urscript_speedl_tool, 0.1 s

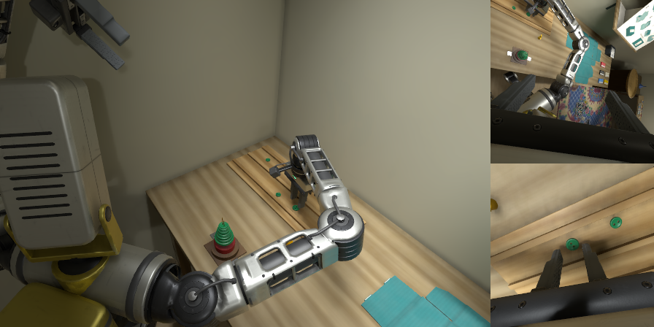R 164 706 663, 0 100 -1, -43 1 90, 32. L -203 173 486, 68 70 -19, 42 -59 -69, 110. Base. Camera 754, 0 64 77, 100 0 0

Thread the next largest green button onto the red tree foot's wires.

speedl(in_tool([0.012, 0.003, 0.083, 0.00, 0.00, 0.00]), a=5) # right
rq_move(181) # right
speedl(in_tool([0.000, 0.000, 0.000, 0.00, 0.00, 0.00]), a=5) # left
rq_move(0) # left
set_base([0.000, 0.000, 0.00])
